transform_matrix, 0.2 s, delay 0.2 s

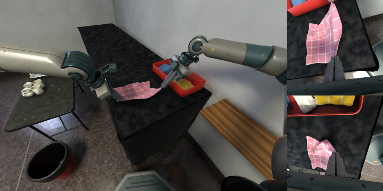R 598 -179 121, 8 42 -90, -96 -20 -18, 2. L 520 85 121, 30 -31 -90, -92 -35 -18, 2. Base. Head -6 46. Camera 135 -9 523, 69 -7 -72, -10 -100 0
right matrix: 0.260 -0.962 0.083 0.598 -0.883 -0.203 0.424 -0.179 -0.391 -0.183 -0.902 0.121; gripper: 0.002
left matrix: 0.257 -0.920 0.296 0.520 -0.887 -0.347 -0.306 0.085 0.384 -0.184 -0.905 0.121; gripper: 0.002
base: 0.000 0.000 0.000
head: -0.099 0.799

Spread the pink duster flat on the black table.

right matrix: 0.387 -0.921 0.034 0.570 -0.864 -0.349 0.364 -0.188 -0.323 -0.170 -0.931 0.100; gripper: 0.000
left matrix: 0.143 -0.962 0.233 0.491 -0.936 -0.208 -0.285 0.078 0.322 -0.177 -0.930 0.099; gripper: 0.004
